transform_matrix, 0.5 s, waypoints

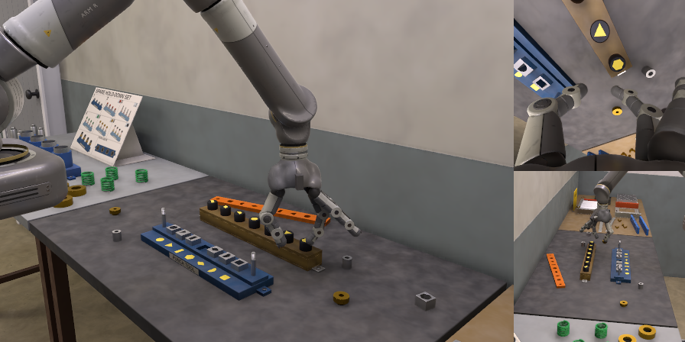R 566 -273 940, -2 -8 -100, 79 -62 3, 42, tips 0 -34 176, 30 124 157, 0 32 178, -30 125 157. Camera -182 -915 1382, 67 69 -29, 71 -70 0
matrix: 0.616 0.788 -0.025 0.566 0.784 -0.615 -0.083 -0.273 -0.081 0.032 -0.996 0.940; gripper: 0.042; thumb: 0.000 -0.034 0.176; index: 0.030 0.124 0.157; middle: 0.000 0.032 0.178; ring: -0.030 0.125 0.157

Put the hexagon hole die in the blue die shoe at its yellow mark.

matrix: -0.039 0.999 0.023 0.593 0.994 0.041 -0.098 -0.367 -0.099 0.019 -0.995 0.942; thumb: 0.000 -0.033 0.176; index: 0.030 0.125 0.157
